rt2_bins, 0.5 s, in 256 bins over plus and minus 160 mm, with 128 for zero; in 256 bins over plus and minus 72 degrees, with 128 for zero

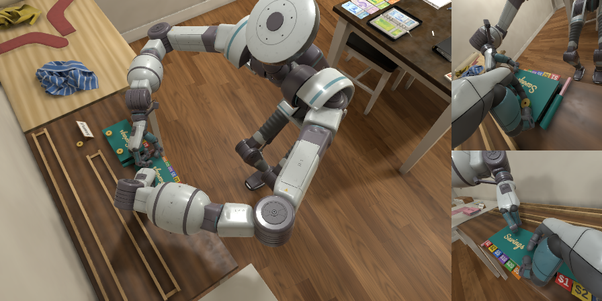R 645 -117 23, -18 62 -77, 96 29 1, 6, tips 27 40 132, 27 77 134, 9 54 91. L 726 -4 26, 1 -2 -100, 60 80 -1, 9, tips 25 -37 133, 27 -75 136, 9 -56 78. Camera 874 633 1218, -34 -43 -83, -80 60 1

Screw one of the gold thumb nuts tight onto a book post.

0 128 128 128 128 128 128 239 128 128 128 128 128 128 128 128 128 123 127 128 128 127 20 255 128 128 128 128 128 128 128 128 128
